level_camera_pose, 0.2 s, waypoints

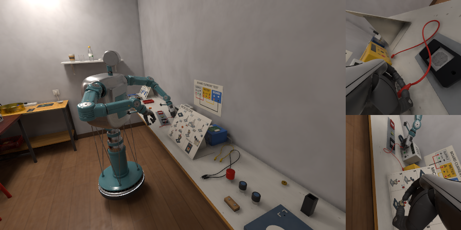R -166 495 1105, 30 94 -16, 46 0 89, 8, tips 17 30 107, 18 63 108, 6 44 74. L -20 665 1654, 17 98 7, -40 0 92, 1, tips 18 -35 106, 19 -56 108, 6 -45 63. Base. Camera 698, -1 36 93, 100 4 0
R458624526530594484546500589008t500500500i500500500m500500500 L495666664517598507460500592001t500500500i500500500m500500500 B500500500

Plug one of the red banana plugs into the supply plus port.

Rt500500499m500500499 L496667664517598507460500592000t500496498i501505497m500500499
